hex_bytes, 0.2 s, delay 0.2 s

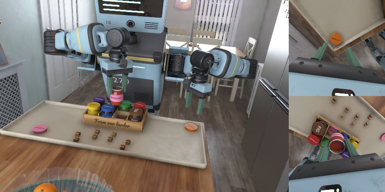R -87 334 836, 0 100 0, -84 0 -55, 51. L 237 400 851, 0 100 1, -53 0 85, 59. Base. Camera 1409, 3 39 92, 100 -7 0

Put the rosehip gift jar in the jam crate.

7FD7E68188017FB7E2A39800800800800800800772800800800
